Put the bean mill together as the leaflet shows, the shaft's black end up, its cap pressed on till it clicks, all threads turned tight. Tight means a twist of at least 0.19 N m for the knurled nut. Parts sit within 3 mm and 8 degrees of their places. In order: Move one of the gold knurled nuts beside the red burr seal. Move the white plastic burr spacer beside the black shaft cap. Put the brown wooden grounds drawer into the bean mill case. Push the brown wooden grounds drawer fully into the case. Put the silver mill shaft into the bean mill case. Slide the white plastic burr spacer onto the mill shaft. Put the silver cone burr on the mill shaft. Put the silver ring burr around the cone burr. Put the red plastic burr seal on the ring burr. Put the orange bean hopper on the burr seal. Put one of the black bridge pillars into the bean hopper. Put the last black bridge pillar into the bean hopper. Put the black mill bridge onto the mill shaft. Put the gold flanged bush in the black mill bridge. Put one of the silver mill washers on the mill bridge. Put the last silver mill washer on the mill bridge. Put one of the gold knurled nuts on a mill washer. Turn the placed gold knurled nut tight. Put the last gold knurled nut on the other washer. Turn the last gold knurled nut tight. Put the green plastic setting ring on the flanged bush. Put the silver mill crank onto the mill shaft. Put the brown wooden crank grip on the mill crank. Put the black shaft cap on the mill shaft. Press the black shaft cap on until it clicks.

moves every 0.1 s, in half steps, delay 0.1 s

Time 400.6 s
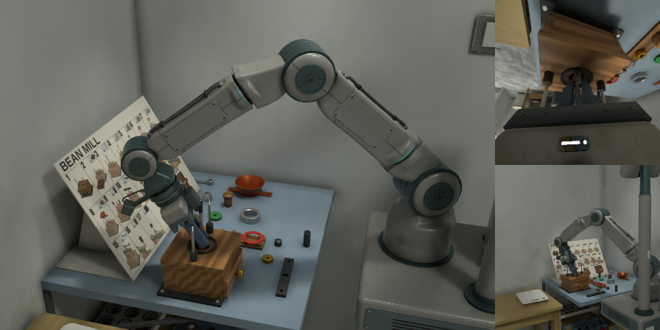C527 R477668488550586505487502599015e525576494

hold
hold
hold
R500498500500500500510
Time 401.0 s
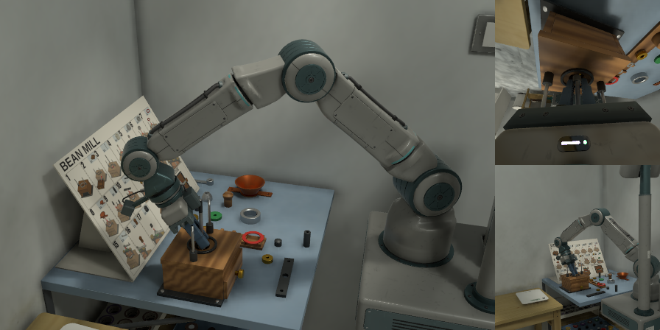C527 R477668488550586505487502599015e525576494

R500500500500500500509
hold
hold
R500496500
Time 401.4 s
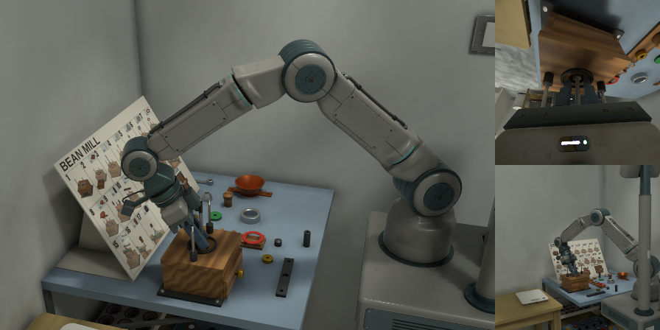C527 R477668488550586505487502599024e525576494

R500470500
R500436500
R501410502
R501396502
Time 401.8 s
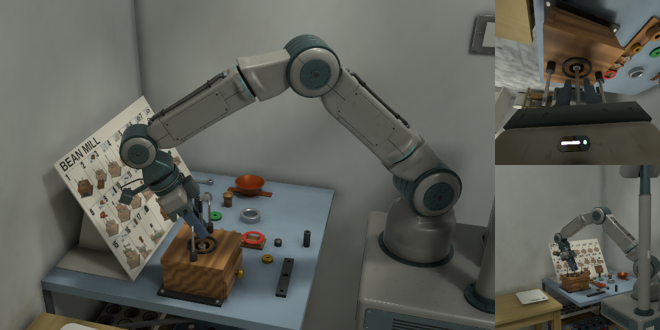C527 R477656488550587505487502599024e529572495

R500394500
R502400499
R501424510502496499500
R500450524502488499500
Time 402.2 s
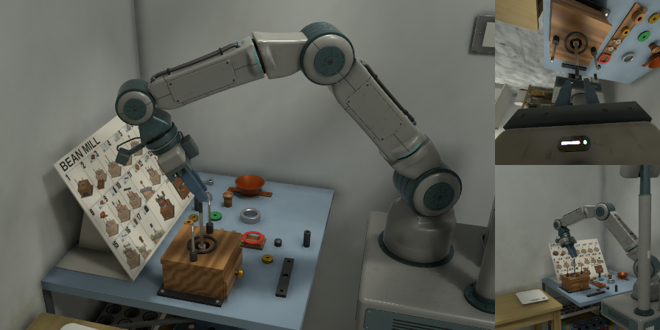C527 R477636489550587506486501599024e534568496

R498484549500476500500
R498508571500466500500
R497524582500462500500
R497532585502460499503
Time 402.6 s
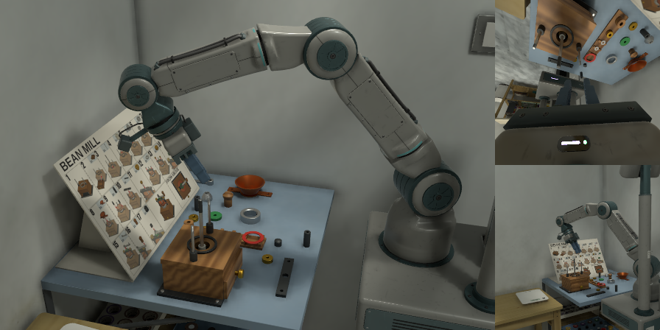C527 R477636502547587517464501593024e535566499

R495536586502460499500
R494538585500460500503
R494540585501460502500
R495542583501458502503
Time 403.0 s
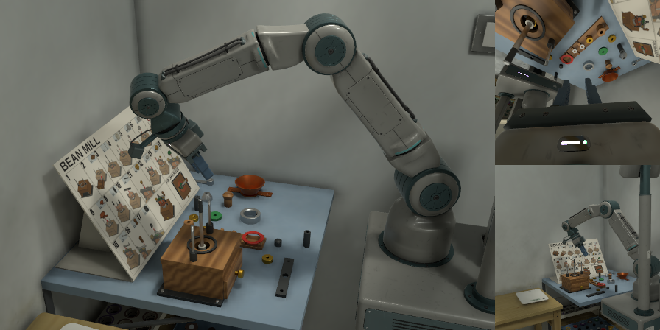C527 R476645523539586532435501576032e536565504

R495542583501458502500
R494544585501460502503
R494546582500460500500
R494548582500460500503
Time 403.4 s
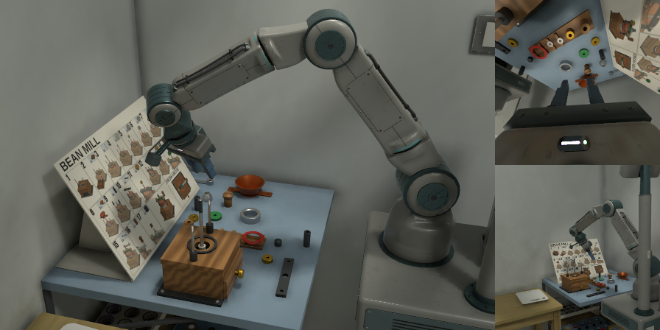C527 R475655541527587542415501553038e537565509

R493550583501460502500
R493552583501460502503
R494554582500460500500
R493556580500460500500
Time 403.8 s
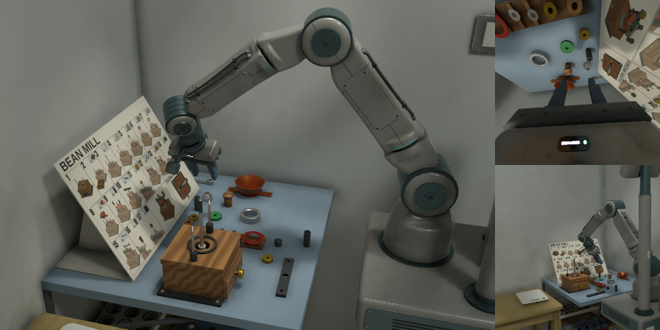C527 R473667559514587548403501526041e537566515

R493560577500462503500
R493564575500464503500
R496558556501472502500
R498546534501482502500
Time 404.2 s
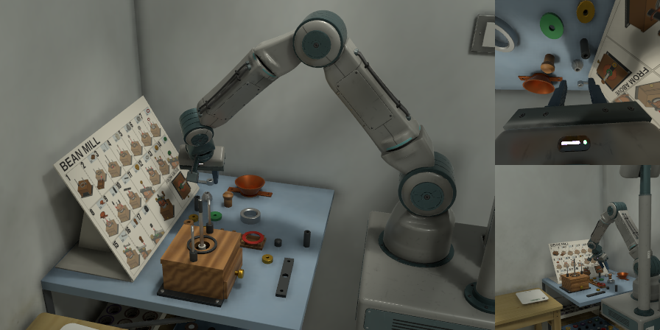C527 R472678572502587550400500504041e534569522

R499526514500490500500
R500508506
hold
hold
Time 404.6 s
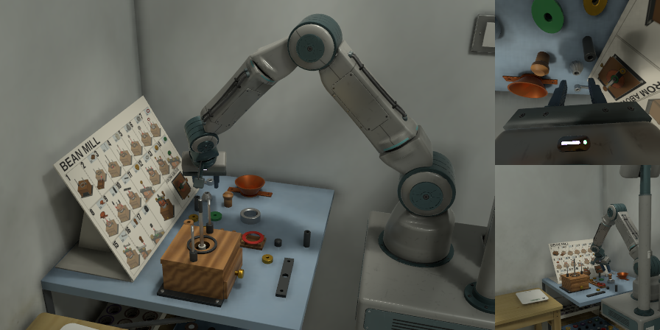C527 R472682574500587550400500499041e533570524

R500520497
R500538497
R500542497
R500530500
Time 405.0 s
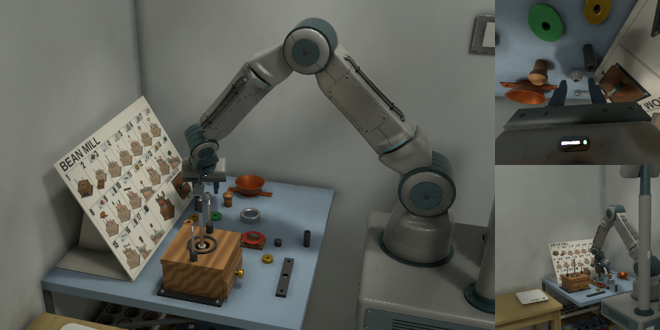C527 R472688573500587550400500500041e529573523

R501516502
hold
hold
hold
R500500500500502500460
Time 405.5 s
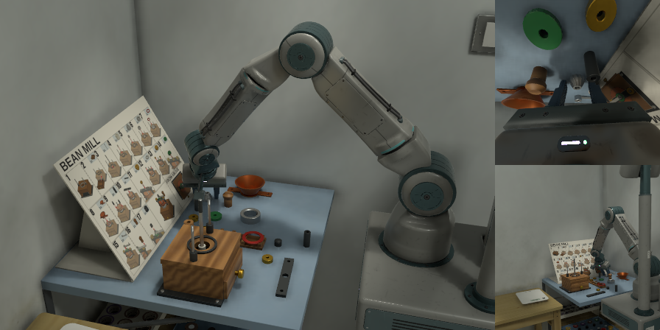C527 R472690573500587550400500500041e528574523

hold
hold
hold
R502496499500502500500
R502468493500516500500
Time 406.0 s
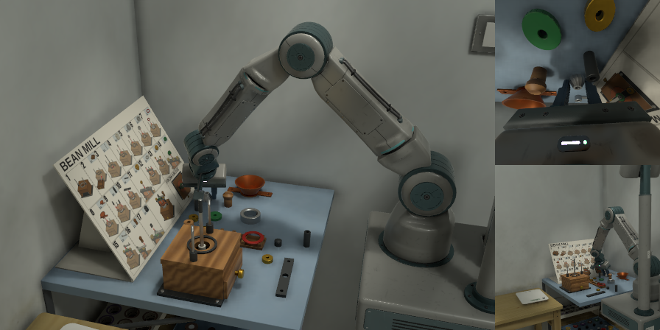C527 R472690573501587550400500501029e528574523

R503436482500530500500
R502418466500538500500
R502416451500542500500
R500420436500544500500
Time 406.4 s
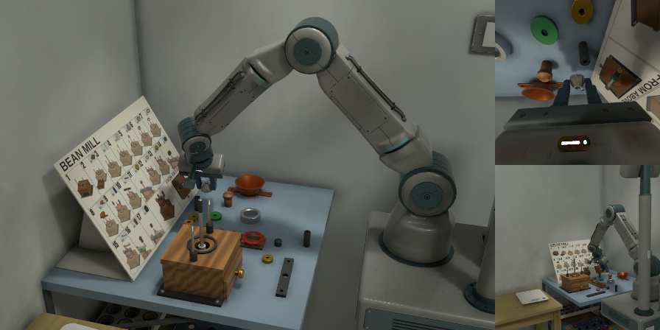C527 R473676568511587549403500523029e532570520

R501424425500544500500
R499428416500544500500
R498432409499544498500
R497436405499542498500
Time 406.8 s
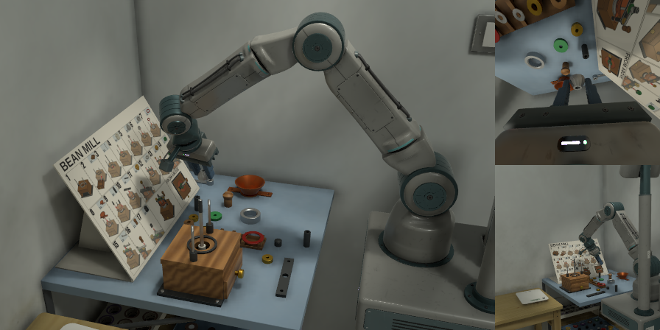C527 R472658549528587541417500556029e534568513

R499442403500542500500
R499446401500542500500
R496450398499542498500
R496454398499542498500
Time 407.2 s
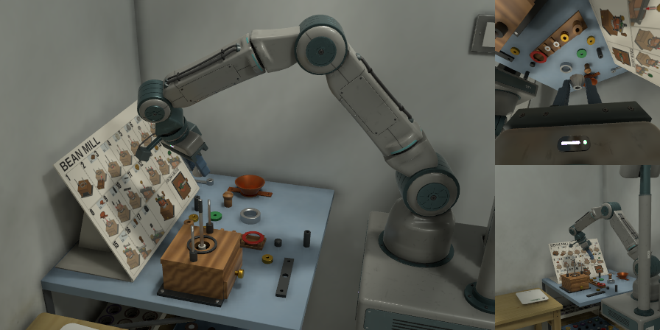C527 R472648530538587532436500576029e532568506

R495458399500544500500
R494464402500544500500
R496470406499544498500
R496478413499544498500
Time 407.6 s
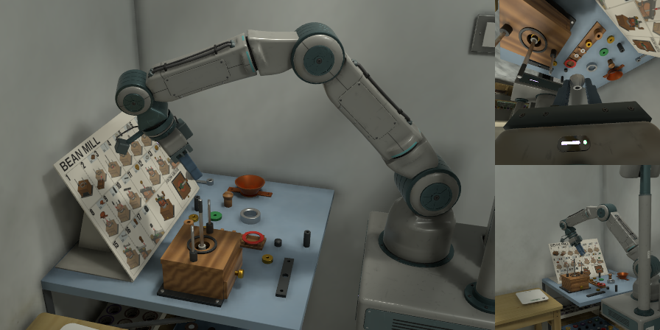C527 R471639509546587518463500593029e529571500

R497486423500544500500
R498494433500542500500
R498502446500542500500
R497510463499538498500
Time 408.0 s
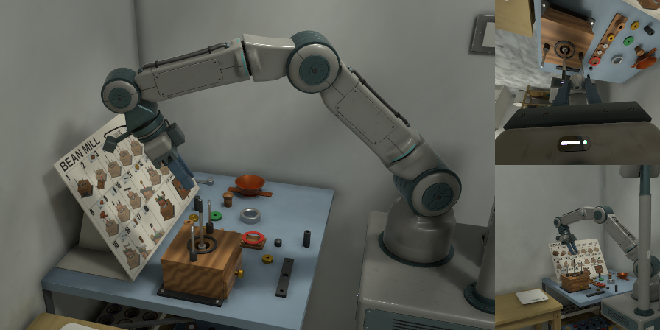C527 R470637491550586501499500600029e527573497

R497512479498532501500
R498508491498520501500
hold
hold
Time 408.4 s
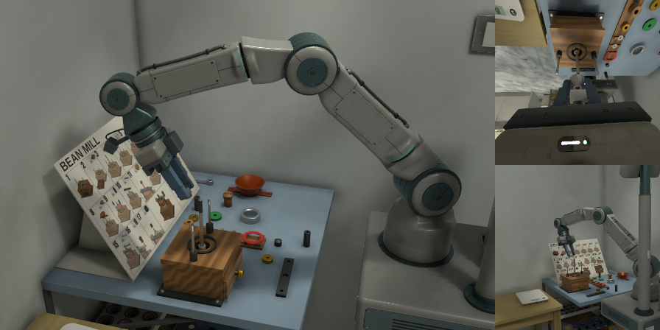C527 R469638488550586492514500599029e527574498

R524500500
R544500499
R541498499
R523502499
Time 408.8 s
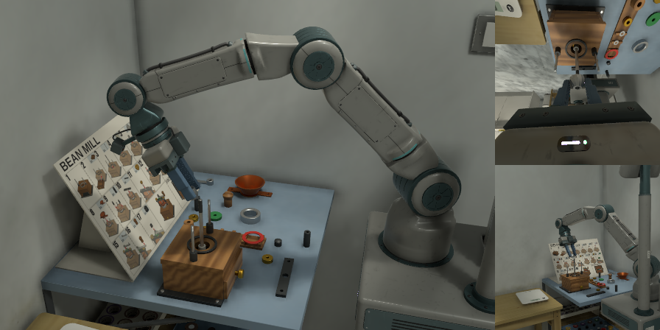C527 R475638488550587492514501599029e532568498

R510508499
R503508500
R500510500
R498510501
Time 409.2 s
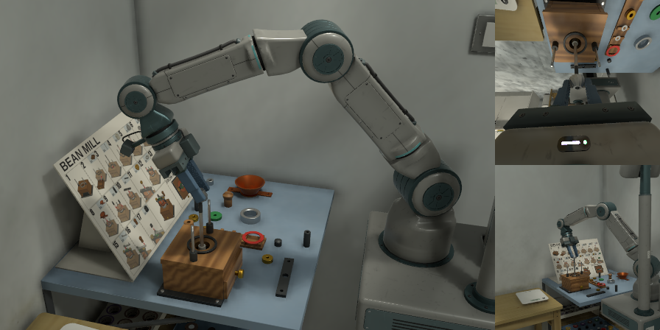C527 R477640488550586493514500599029e533568498

R501506502
hold
hold
hold
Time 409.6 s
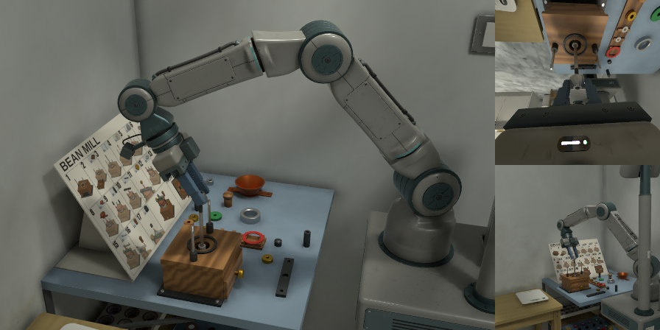C527 R477641488550586493514500599029e533568498

R500526500
R500552500
R499566498502500499500
R500566500
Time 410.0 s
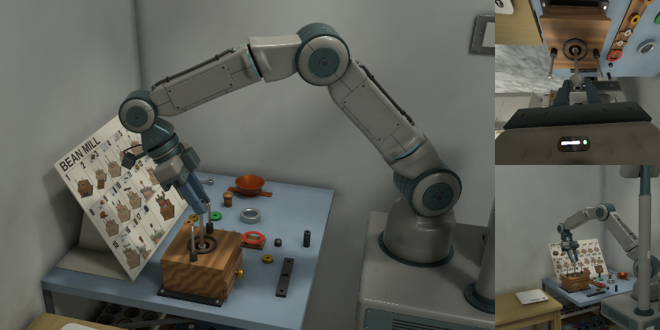C527 R477650488550586493514500599029e531570497

R500566500
R500566500
R499556498
R500544500
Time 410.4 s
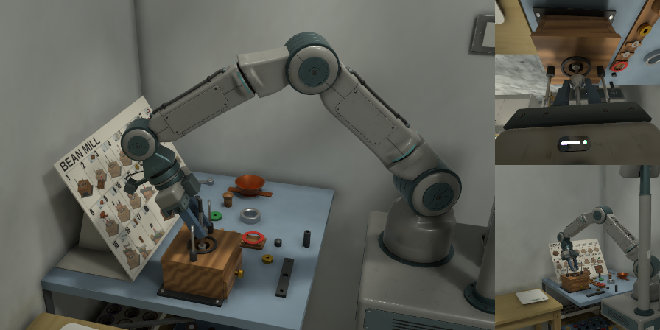C527 R477664488550586493514500599029e526574497

R500524500
hold
hold
hold
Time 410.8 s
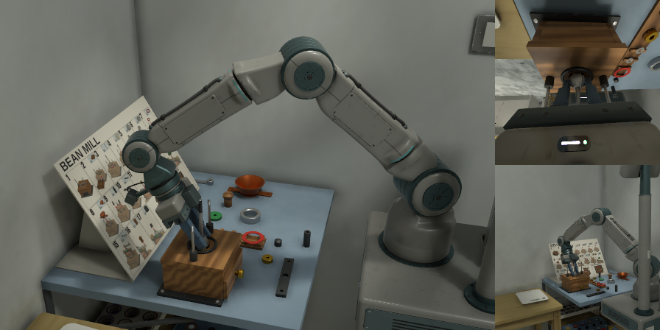C527 R477667488550586493514500599029e525575497

hold
R501500502500500500510
R501500502500500500509
hold
hold
